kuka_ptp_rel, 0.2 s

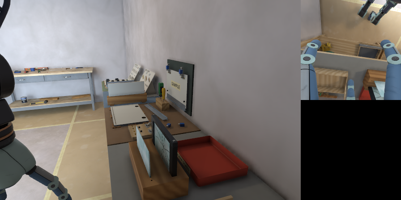R joints 18 -2 99 3 73 -109, 378 -115 1083, 0 0 -100, 0 100 0, 142, tips 0 -82 147, 71 41 147, -71 41 147. Torso joints 188. Base. Camera 646 -331 1374, -9 95 -30, 100 9 -2

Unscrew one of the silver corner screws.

PTP_REL {A1 -0.20, A2 0.62, A3 -0.58, A4 -0.10, A5 0.12, A6 0.22}
SET_base({forward 9.0, left 1.6, turn_left 0.84})
